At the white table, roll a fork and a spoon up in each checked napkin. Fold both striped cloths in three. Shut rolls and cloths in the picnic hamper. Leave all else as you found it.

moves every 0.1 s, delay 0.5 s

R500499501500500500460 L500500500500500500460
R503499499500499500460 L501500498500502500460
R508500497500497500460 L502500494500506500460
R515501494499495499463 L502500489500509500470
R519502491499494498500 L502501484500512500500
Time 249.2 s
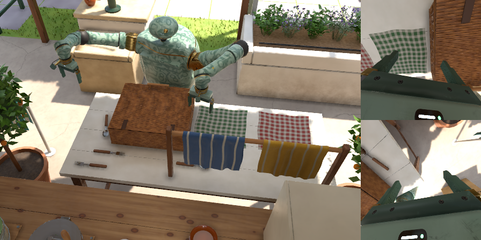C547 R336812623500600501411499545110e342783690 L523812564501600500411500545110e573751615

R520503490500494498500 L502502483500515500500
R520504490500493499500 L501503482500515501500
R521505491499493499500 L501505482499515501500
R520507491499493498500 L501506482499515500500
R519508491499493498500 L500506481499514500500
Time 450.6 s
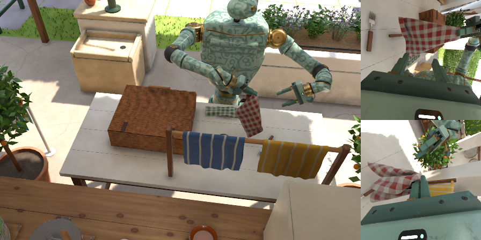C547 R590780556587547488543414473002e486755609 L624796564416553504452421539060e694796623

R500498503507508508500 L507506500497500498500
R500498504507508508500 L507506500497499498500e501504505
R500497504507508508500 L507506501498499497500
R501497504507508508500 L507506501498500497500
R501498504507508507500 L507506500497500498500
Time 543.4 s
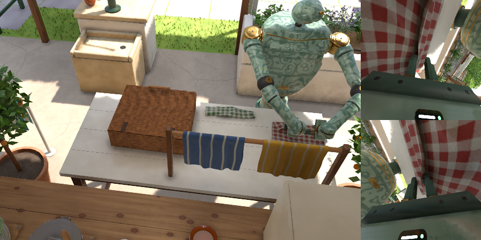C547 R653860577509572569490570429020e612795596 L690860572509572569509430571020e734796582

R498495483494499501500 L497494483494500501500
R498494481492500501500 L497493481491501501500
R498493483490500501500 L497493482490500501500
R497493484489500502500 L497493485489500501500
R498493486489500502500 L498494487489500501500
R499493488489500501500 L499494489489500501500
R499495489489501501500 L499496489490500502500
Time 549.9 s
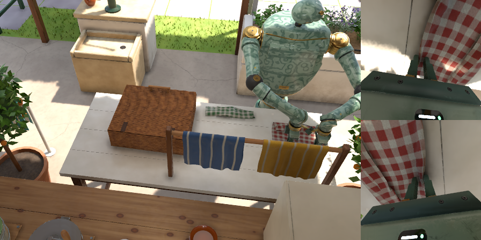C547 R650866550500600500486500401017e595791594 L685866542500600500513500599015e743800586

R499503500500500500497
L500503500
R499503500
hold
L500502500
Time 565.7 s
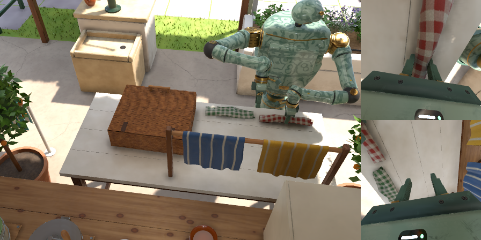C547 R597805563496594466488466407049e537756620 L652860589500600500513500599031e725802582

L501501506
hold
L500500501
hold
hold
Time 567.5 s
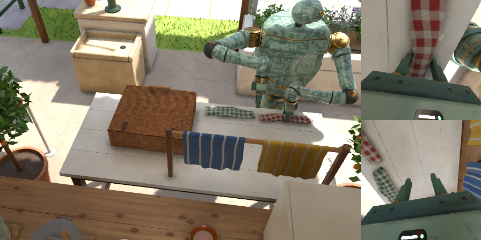C547 R597805563496594466488466407049e537756620 L653864597499600500513500599050e725805584

R511490489496500501500 L511462472493500501500
R512489488495500501500 L511466469493499501500
R512489487495500501500 L510466468492499501500
R511489486495500500500e510492493 L509465468492500500500
R511488486494500500500 L508465468491500500500
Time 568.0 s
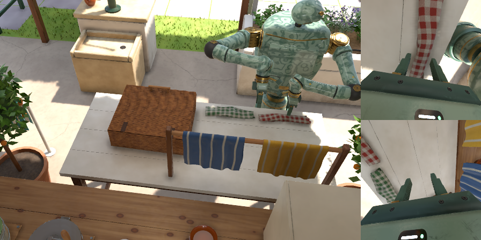C547 R598802560496593463488463408049e539755619 L654846594499600495513505599050e725791578

R510486485493500501500 L508465468490500501500
R510486484493500501500 L508465468490500502500e511485501
R511486483494500501500 L507465466490500502500e509488502
R510486482494500501500 L506466465490500501500e508487502
R510485481493500500500 L506467465489500501500e505489502
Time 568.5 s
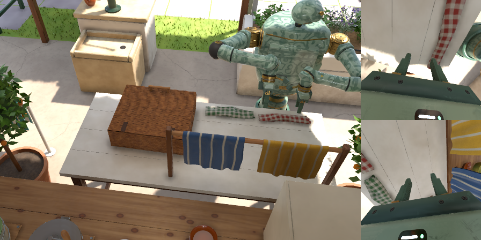C547 R604797553494589456488455411049e544751614 L660826577498598481513519597050e733776576

R510486481493500500500 L505468464489500501500e503494501
R510485479493500501500 L504468462489500501500
R511486477493500501500 L503470461489500502500
R511486476493500501500 L501471460489500502500
R511487476494500501500 L500473459488500502500
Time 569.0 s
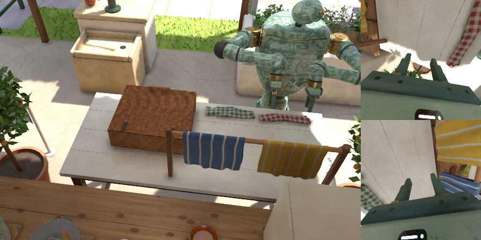C547 R610789543492583445489445417049e550748610 L664807558495593464512537592050e738767577

R510487474493500501500 L500474458488500502500
R510488473493500500500 L499476457488500501500
R510488472494500500500 L498477457488500501500
R510489472494500501500 L498479458489500502500
R509489473494499501500 L498481461489500502500
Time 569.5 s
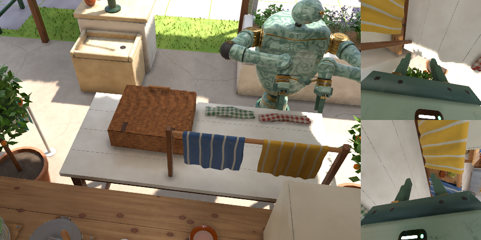C547 R615782531491576435490435425049e558746605 L666790537493584446511554583050e739764577

R507491480495499500500 L498487470491500501500
R504494487497500500500 L497491481494500501500
R501497494498500500500 L498495492
R500499499 L499498498
hold
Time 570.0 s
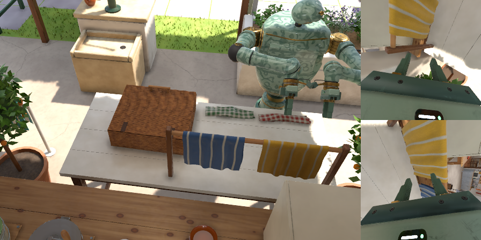C547 R621775516490568427491427433049e568746599 L666777513491571430509570571050e733766576

hold
hold
B502497500
B507493500
B512488501
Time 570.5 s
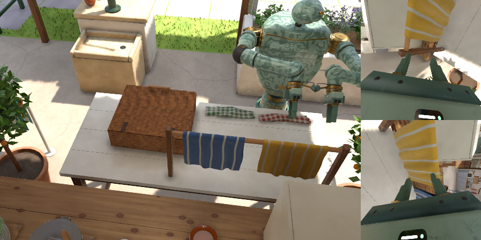C547 R623773509490564424492423436049e573747598 L665773504491565424508576564050e730766575

B515484501
B517482501
B519480501
B520480501
B519481501
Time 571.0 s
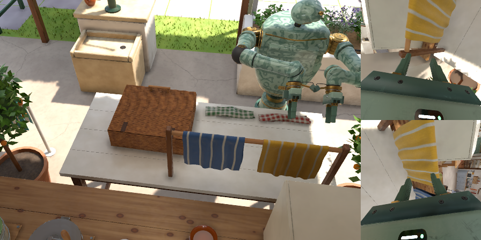C547 R621773508490564424492423437049e571747596 L663772503490564424508576564050e728766574

B516483501
B512487501
B508491500
B504496500
hold
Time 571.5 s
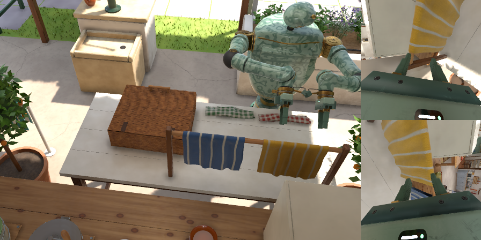C547 R610773499491564424492423436049e560747588 L652773494491565424508576564050e718766566

hold
hold
hold
hold
hold
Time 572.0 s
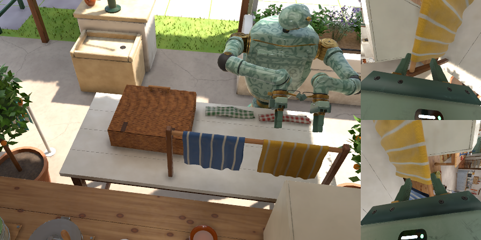C547 R604773495491564424492423436049e553747583 L646773489491565424508576564050e711766561

hold
R499503499500500500540 L499503499500500500540
R497507497500500500540 L497508497500500500540
R496511494500500500540 L496513495500501500540
R496513492500501500520 L496516493499501500520
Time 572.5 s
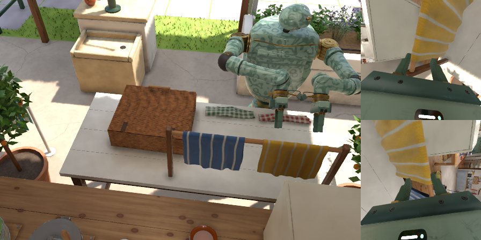C547 R604773495491564424492423436049e554747583 L647773489491565424508576564050e711766561

R497515491 L496516491
R497515490 L497515491
R498514489 L498516490
R498514488 L498515489
R499513488 L498513488
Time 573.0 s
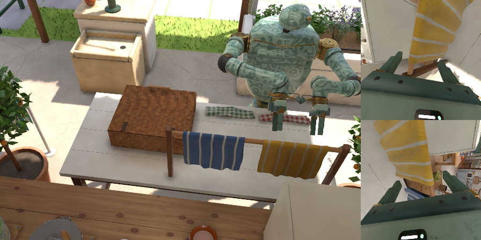C547 R603777493491564424492423436110e553749582 L645777488490565424508576564107e710768561

R499511489 L498512489
R499508492 L499508492
R499505495 L499505495
hold
R500500500
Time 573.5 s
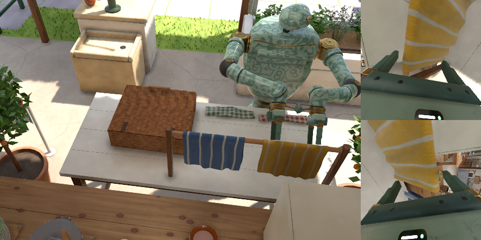C547 R602785486490565424492424436109e556755580 L644786482490564424508577564110e708772561

hold
hold
L501499501
R500499503 L501498503
R501498505 L501496506
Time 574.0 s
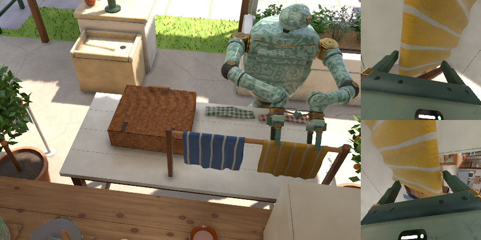C547 R601789483490564424492423436109e558758579 L643790478490564424508577564110e705774561

R500499505 L500497506
R500500503 L500499503
R500501502 L500501501
L500501501
R500501502 L501501502
R500501502
R500503500 L500502500
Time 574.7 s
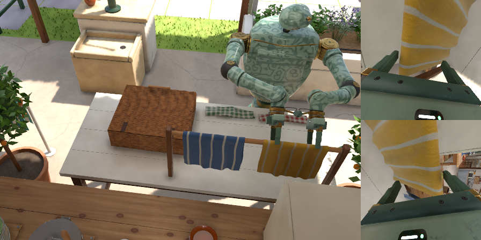C547 R601788484490564424492423436109e557758579 L644789480490564424508577563110e706774561

R500504497 L499504497
R500505496 L499505496
R500505497 L499505497
R499505497 L499505497
R499506497 L500505497
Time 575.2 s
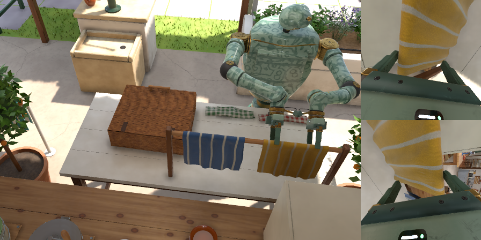C547 R601789485490564424492423436109e557758579 L644789480490564424508577564110e707774561

R500506497 L500506496
R500506496 L499506496
R500507496 L499506496
R500506496 L500506496
R500506496 L500505496
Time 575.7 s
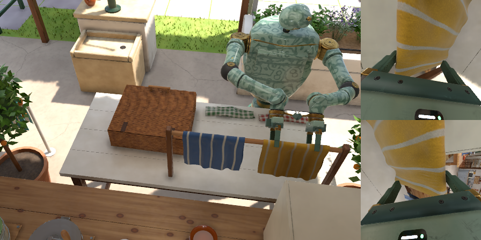C547 R601792483490564424492423436110e558760579 L643792478490564424508577564110e706775561

R500506496 L499506495
R499506496 L499506495
R500506496 L499505496
R500506496 L500505496
R500506496 L500505496
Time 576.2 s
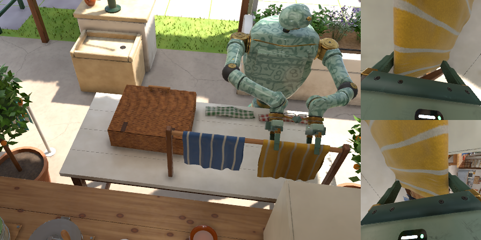C547 R601794480490564424492423437110e560762578 L643794476490564424508577563110e704776561

R500506496 L500505496
R500506496 L499506496
R500506496 L499505496
R500506496 L499505496
R500504498 L500504497
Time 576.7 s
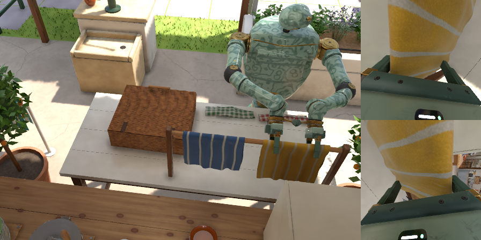C547 R600796477490564424492423436110e562764577 L643797473490564424509577563110e702776561

hold
hold
hold
hold
hold
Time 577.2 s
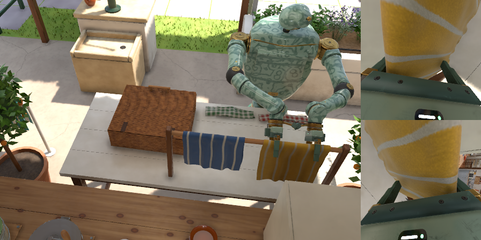C547 R600799475490564424492423436110e565765577 L642799470490564424509577564110e700777561

hold
hold
hold
hold
hold
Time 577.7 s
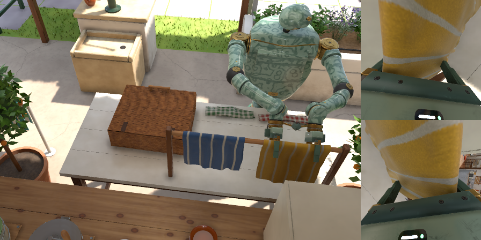C547 R600799475490564424492423436110e565765577 L642799470490564424509577564110e699777561

hold
hold
hold
hold
hold
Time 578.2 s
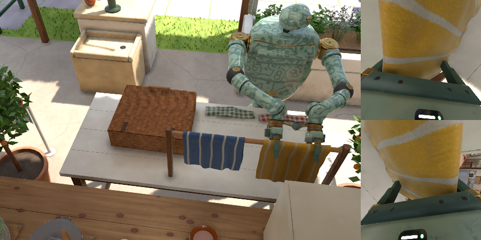C547 R600799475490564424492423436110e565765577 L642799470490564424509577564110e699777561

hold
L500500501
L500495499
L500488498498500501500
L500481500494500502500
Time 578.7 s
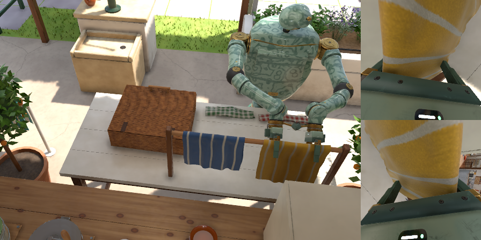C547 R600799475490564424492423436110e565765577 L642799470490564424509577564110e699777561

R500501501 L500479502491500502500
L501481503490500501500
L501483504489500501500
L501485504489500501500
L500487505489500501500
L501489505489500502500
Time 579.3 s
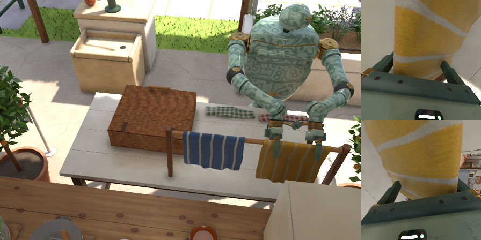C547 R600799474490564424492423436110e565765577 L642795469489561422508579561110e700776561

L501491505490500502500
L501492504490500501500
L500494504489500501500
L500496503489499501500
L501496502491500501500
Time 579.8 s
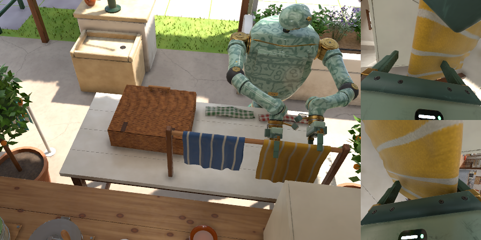C547 R600799474490564424492423436110e565765577 L642786471488544411506590544110e707778561

L500497502493500501500
L500498502495500501500
hold
hold
hold
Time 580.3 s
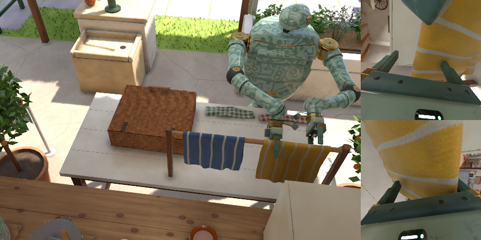C547 R600799474490564424492423436110e565765577 L643782473487525404503597525110e711782563

L500499500500500500497
hold
L500499501500500500497
hold
L500500500500500500497
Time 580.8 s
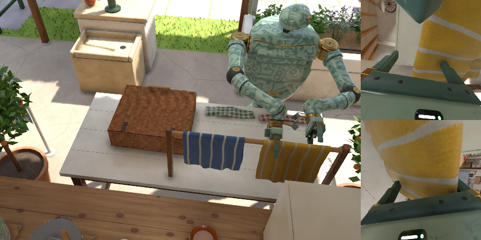C547 R600799474490564424492423436110e565765577 L643781474487518402502598517110e712784563

L500500500
L500499501500500500497
L500499501
L500500501500500500497
hold
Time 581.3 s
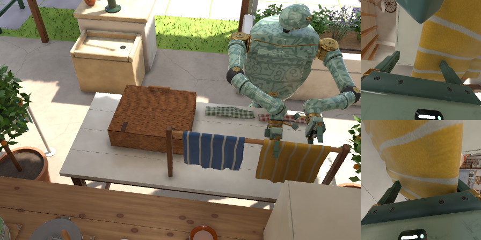C547 R600799474490564424492423436110e565765577 L643781474487518402502598518104e712784563

L500499501500500500497
L500499500
L500499500500500500497
hold
L500499501500500500497
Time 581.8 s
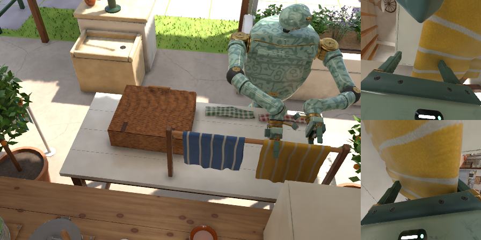C547 R600799474490564424492423436110e565765577 L643781474487518402502598518095e712784563

hold
L500499501499500500497
hold
L500500500500500500497
hold
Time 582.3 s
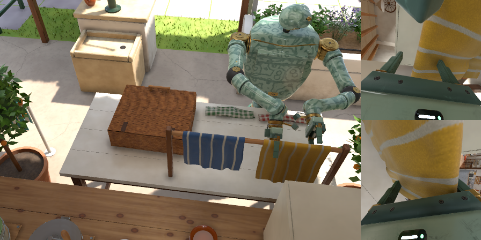C547 R600799474490564424492423436110e565765577 L643781474487518403502598518089e712784563

L500500501500500500497
hold
L500499501500500500497
hold
L500499500500500500497
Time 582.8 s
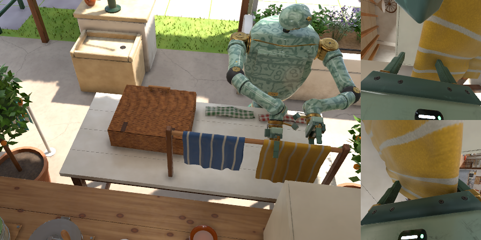C547 R600799474490564424492423436110e565765577 L643781474487517402502599517080e712784563

Le501496499
L500500501500500500497
hold
L500499501500500500497
hold
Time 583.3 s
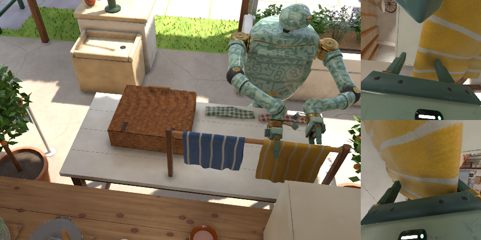C547 R600799474490564424492423436110e565765577 L643781474487517402502598517074e712785563

L500499500500500500497
hold
L500499501500500500497
hold
L500499500500500500497
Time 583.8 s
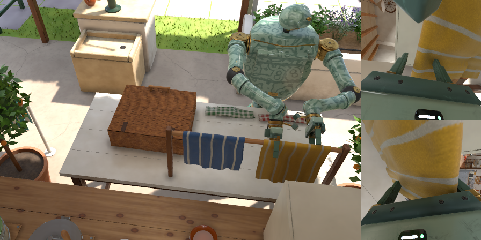C547 R600799474490564424492423436110e565766577 L643782474487517402502598517065e712784563

hold
L500499501500500500497
hold
L500500501500500500497
hold
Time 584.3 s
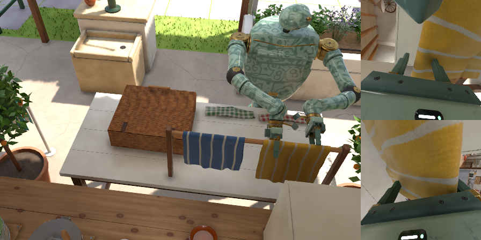C547 R600799474490564424492423436110e565766577 L643781474487518402502598518059e712784563

L500499500500500500497
hold
L500499501500500500497
hold
L500500501499500500497
